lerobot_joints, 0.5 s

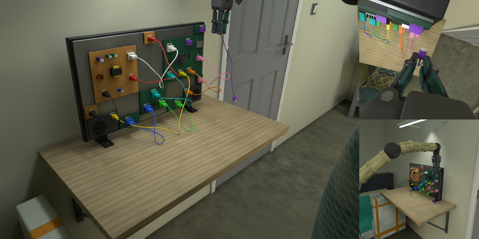R joints 137 22 33 56 -38 -88 6, 917 -316 400, 8 0 -100, 11 -99 1, 16. Torso joints 549. Camera 14 575 589, 71 -54 -45, -60 -80 1
{"j1.pos": 137.2, "j2.pos": 21.6, "j3.pos": 32.8, "j4.pos": 55.8, "j5.pos": -37.6, "j6.pos": -87.6, "j7.pos": 6.0, "grip.pos": 14, "t1.pos": 549.2}

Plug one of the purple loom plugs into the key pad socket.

{"j1.pos": 137.0, "j2.pos": 20.5, "j3.pos": 33.0, "j4.pos": 55.6, "j5.pos": -36.8, "j6.pos": -87.4, "j7.pos": 6.8, "grip.pos": 0, "t1.pos": 549.3}
